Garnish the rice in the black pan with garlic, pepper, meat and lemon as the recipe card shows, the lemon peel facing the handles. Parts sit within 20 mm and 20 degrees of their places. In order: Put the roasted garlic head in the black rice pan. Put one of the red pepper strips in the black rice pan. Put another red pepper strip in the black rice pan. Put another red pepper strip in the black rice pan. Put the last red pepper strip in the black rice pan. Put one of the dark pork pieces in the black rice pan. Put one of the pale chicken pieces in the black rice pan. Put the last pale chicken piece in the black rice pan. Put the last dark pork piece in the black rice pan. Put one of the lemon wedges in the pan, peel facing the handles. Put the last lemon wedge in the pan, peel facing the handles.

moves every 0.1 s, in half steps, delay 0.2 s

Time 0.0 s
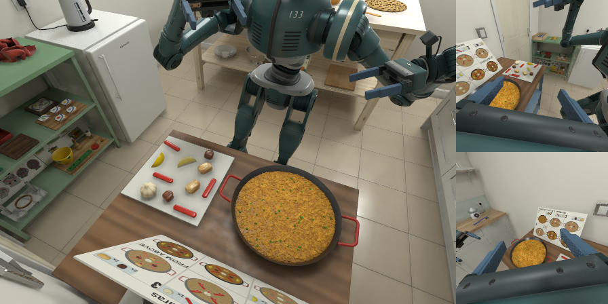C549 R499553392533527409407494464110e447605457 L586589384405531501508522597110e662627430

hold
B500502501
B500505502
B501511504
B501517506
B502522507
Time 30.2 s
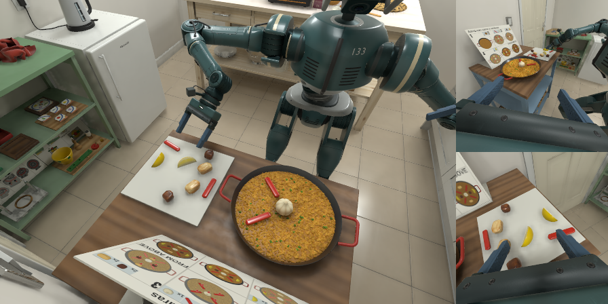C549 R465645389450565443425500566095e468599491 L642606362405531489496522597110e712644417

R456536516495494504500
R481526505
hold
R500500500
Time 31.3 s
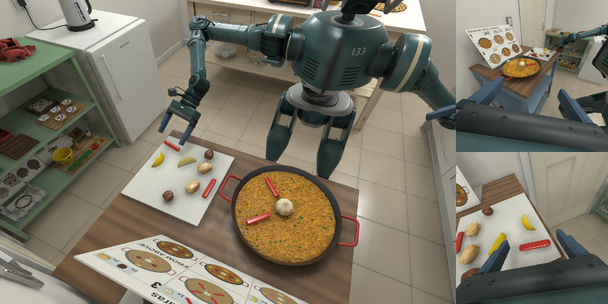C549 R450652396452559435420500559095e473601505 L642606362406531489496522597110e712644417

hold
R494520494500498500496
R490538489
R492540490501500498496
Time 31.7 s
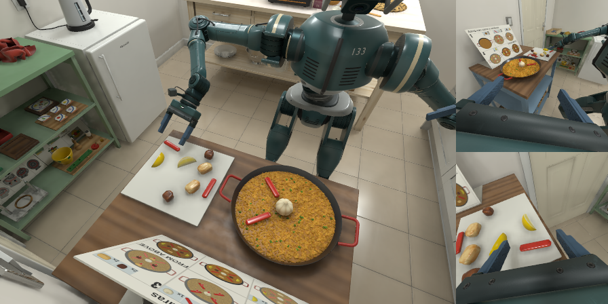C549 R450652396452559435419500559094e473601505 L642606362405531489496522597110e712644417

R497528494
R498516499500500500496
R500508500
R500502500500500500496
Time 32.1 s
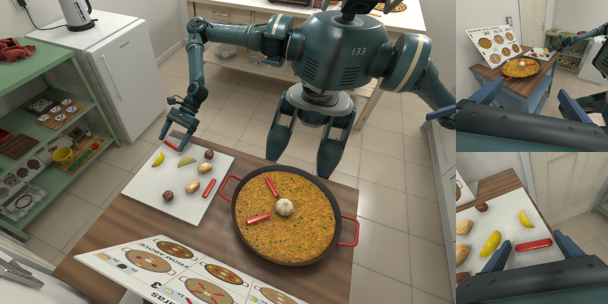C549 R448659394453559435419500559083e471601501 L642606362406531489496522597110e712644417

R500500500
R500500500500500500496
hold
R500496500
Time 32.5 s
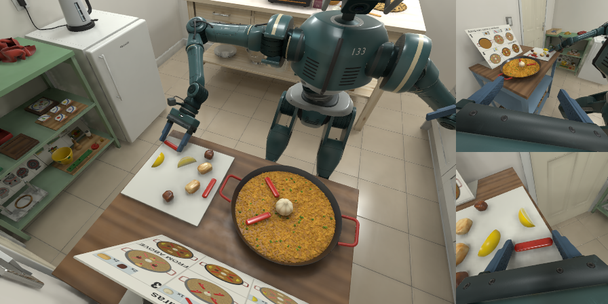C549 R448660394453559435419500559078e471601500 L642606362406531489496522597110e712644417

R500474500500500500496
R503452499
R509442496
R514446492500500500496
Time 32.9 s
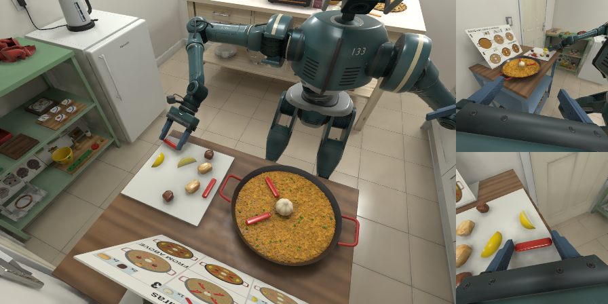C549 R448656394453559435419500559076e471601501 L642606362406531489496522597110e712644417

R511468493
hold
R500500500
R500500500500500500496
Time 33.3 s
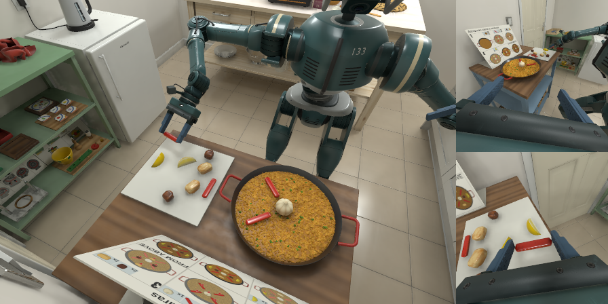C549 R451647393453559435419500559074e472601502 L642606362405531489496522597110e712644417

R503496499
R514482496500498500500
R529468489500492500500
R558466476500484500500
R584474459500478500500
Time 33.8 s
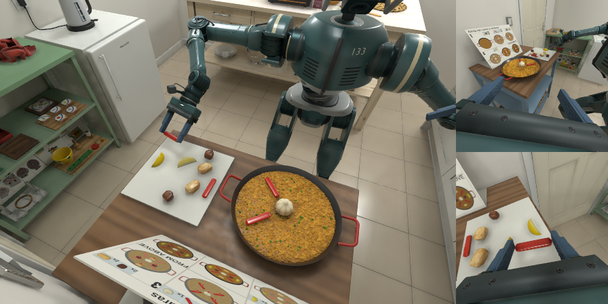C549 R452646392453559435419500558074e472601502 L642606362406531489496522597110e712644417

R597484450500476500500
R599488449500474500500
R599492449500474500500
R600496448500474500500
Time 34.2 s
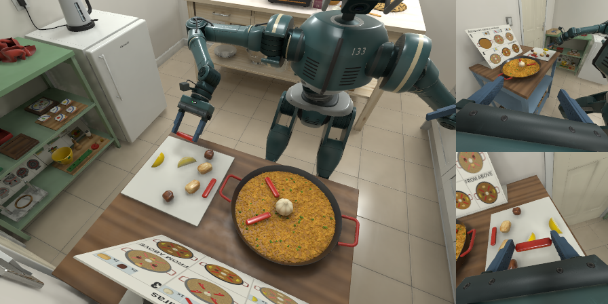C549 R468640385463559429411500546074e470600497 L642606362406531489496522597110e712644417

R600498448498474499500e487490427 Le500500500
R600498448498474499500e489490424
R599498449500472500500e496490421
R599502449500472500500e499496416
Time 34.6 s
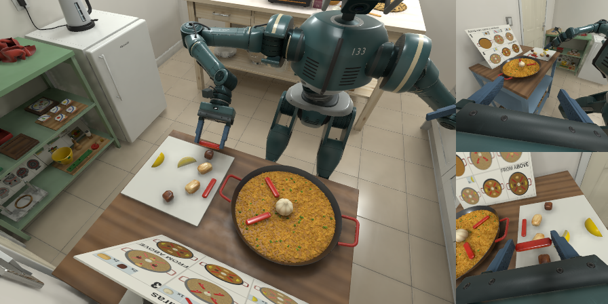C549 R489639374477559423404500528074e467599483 L642606362406531489496522597110e712644417

R600502448500474500500e505494412
R602504449500474500500e511494407
R599506449500474500500e514496413
R597506450498474499500
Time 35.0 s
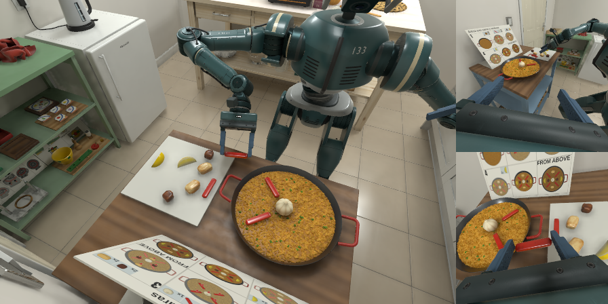C549 R511639363493559420400500509074e467597465 L642606362406531489496522597110e712644417

R597512450500474500500
R598512448500474500500e535506414
R599514449500474500500e537500417
R596518452500476500500e541506422
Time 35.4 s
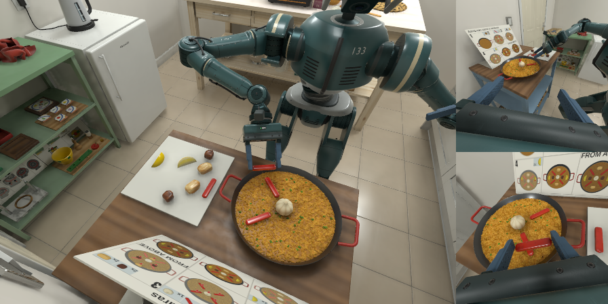C549 R532641352508559420401500490074e471598445 L642606362406531489496522597110e712644417

R591526452498476499500e545514427
R586536453498478499500e549522433
R564542463500484500500
R540544475500490500500
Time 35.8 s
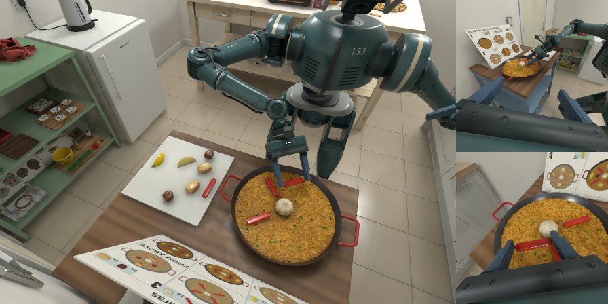C549 R553645342523559423404500471074e481599428 L642607362406531489496522597110e712644417

R518538485
R504526493
R499514497
R501506498500500500512
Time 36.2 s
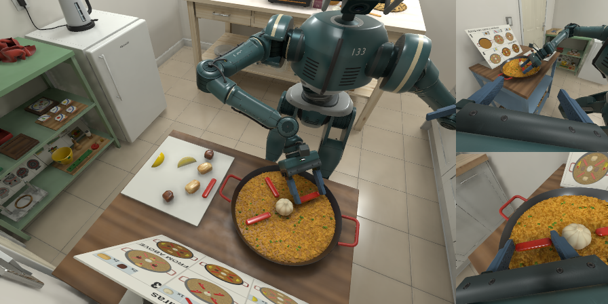C549 R563654335529559425407500463074e487605420 L642606362406531489496522597110e712644417

hold
hold
R499500502
hold
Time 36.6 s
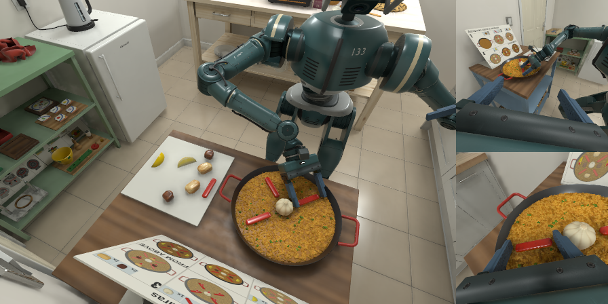C549 R563656335529559425407500464086e488606420 L642606362406531489496522597110e712644417

hold
hold
R497478505
R489454510500502500500e487462511
R469434517502508501500e479448520
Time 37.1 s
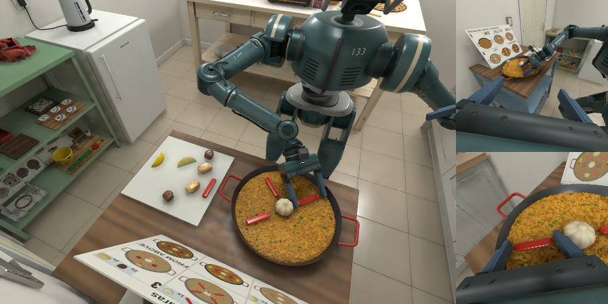C549 R563655335529559425407500464086e488606420 L642606362406531489496522597110e712644417

R445430523504516500460e469446537
R422440526504524500460e465456547
R407458529504530500460e463470555
R399474526506532501460e465482556
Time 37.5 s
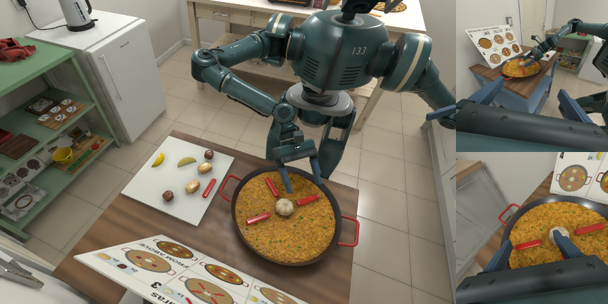C549 R554642339523560424404500471078e483597424 L642607362405531489496522597110e711644417

R394484526506532501500e470486554
R392490525506534501500e473490554
R391496527506536501500e477494551
R391502527507536500500e480496549
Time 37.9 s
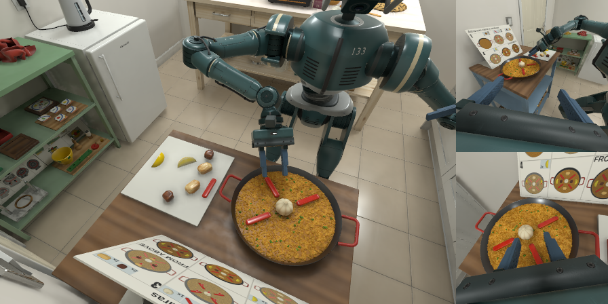C549 R532636345504564423400500495042e476592436 L642606362405531489496522597110e712644417

R392508525507534500500
R394516523505534499500
R395524521505534499500
R405540516505530499500e490510529
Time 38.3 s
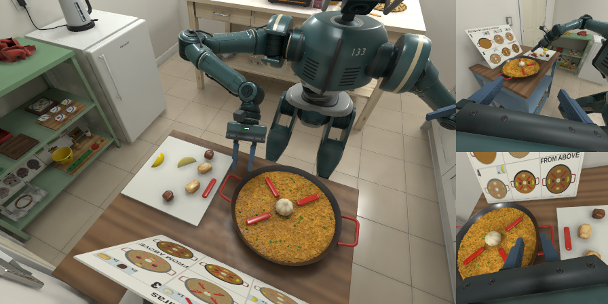C549 R509637351485567428402500521034e471592447 L642606362405531489496522597110e712644417

R419556511504526500500
R448560502502516501500
R474554496
R493530496500502500500
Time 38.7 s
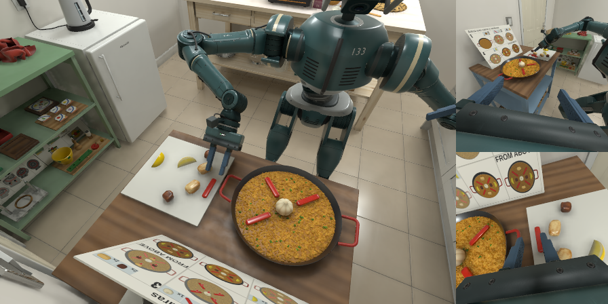C549 R490646353471570434409500541034e469595454 L642606362405531489496522597110e712644417

hold
hold
hold
R498520492500500500496
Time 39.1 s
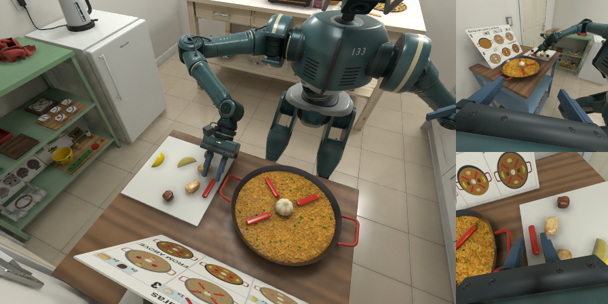C549 R488652353470570435409500542034e469598453 L642606362406531489496522597110e712644417

R496536486
R496538491500502500496
R498528496
R499516497500500500496
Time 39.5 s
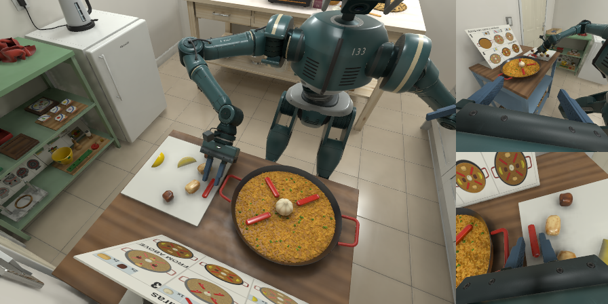C549 R488657351470570435409500542026e469600451 L642606362406531489496522597110e712644417

hold
R500502500500500500496
hold
R500500500500500500496
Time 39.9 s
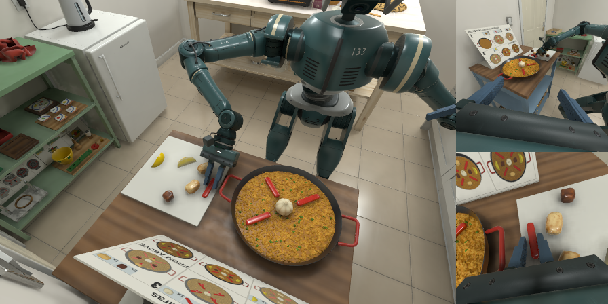C549 R488660351469570435410500543019e470602450 L642606362406531489496522597110e712644417

hold
R500498500500500500496
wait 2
R500496500
R500476500
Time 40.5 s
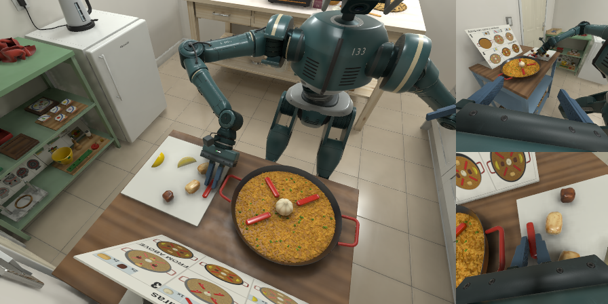C549 R488660351469570435410500543016e470602450 L642606362406531489496522597110e712644417

R503452499e498474503 Le500498500
R508442495e501470498
R512448491e504476489
R510468492
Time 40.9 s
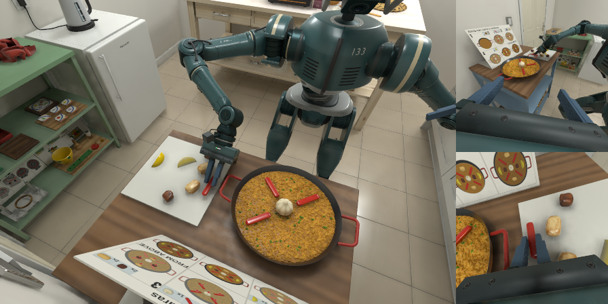C549 R488655351469570435410500543016e469599451 L642606362406531489496522597110e712644417

hold
hold
R500500500
R503496499
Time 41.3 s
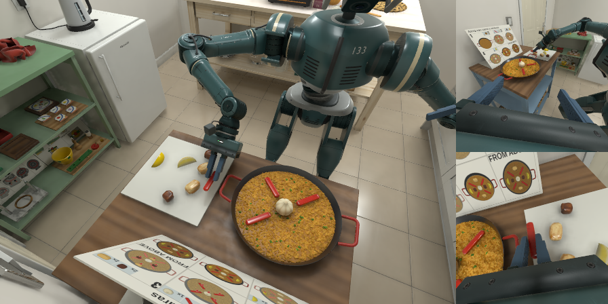C549 R490647349469570435410500543016e470596449 L642607362406531489496522597110e711644418

R507478500500498500500
R518458497500494500500
R546452481500482500500
R576458461500472500500e514478464
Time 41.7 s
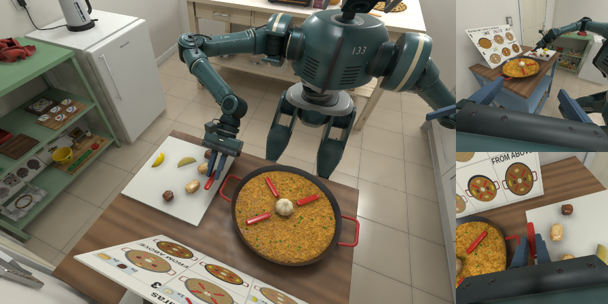C549 R491644349470570435409500542016e470595449 L642606362406531489496522597110e711644417

R590470449500466500500e522476450
R593484445500462500500
R592492443500462500500
R593498441500462500500
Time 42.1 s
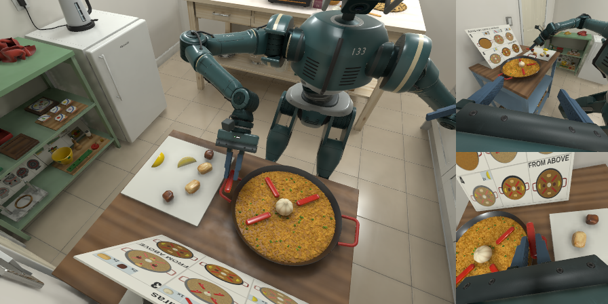C549 R506637341484570430402500522016e473591443 L642607362405531489496522597110e712644417

R594506439500462500500
R593512441499462497500e541502438
R593518441499464497500e546506437
R589526443498466499500
